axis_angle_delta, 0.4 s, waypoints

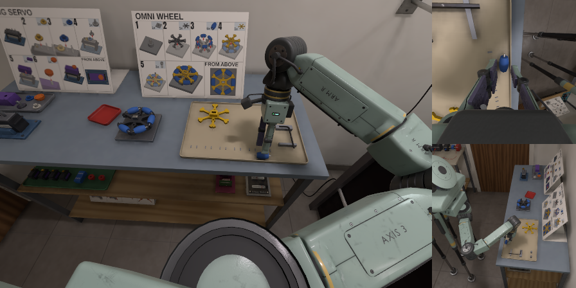R 592 -54 56, -28 -3 -96, -96 -9 28, 28. Base. Camera 230 16 489, 60 13 -79, 21 -98 0

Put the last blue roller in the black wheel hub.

position: -0.7 -0.2 -2.7; rotation: -0.14 -0.17 -0.98 0.5
base: 0.0 0.0 0.0
